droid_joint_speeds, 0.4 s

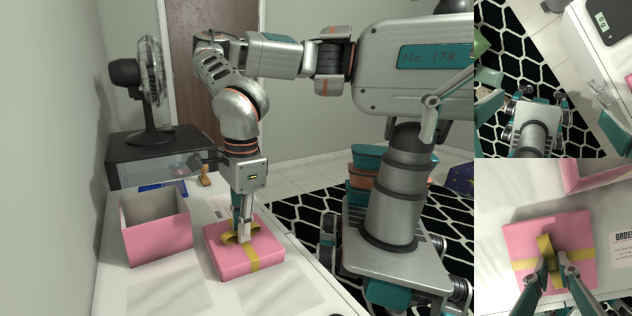R joints 106 58 -117 102 119 -87 112, 537 -394 48, 0 0 -100, -71 -71 0, 17. L joints 118 6 -96 85 -100 108 -136, 494 -29 264, 0 0 -100, 0 -100 0, 144. Torso joints 257. Camera 928 -241 386, -86 -35 -38, -37 93 -2

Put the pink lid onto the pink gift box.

[0.39, 0.05, 0.09, -0.02, 0.46, -0.54, -0.10, 0.90, 0.00, 0.00, 0.00, -0.01, 0.00, 0.00, 0.00, 0.00, 0.000]
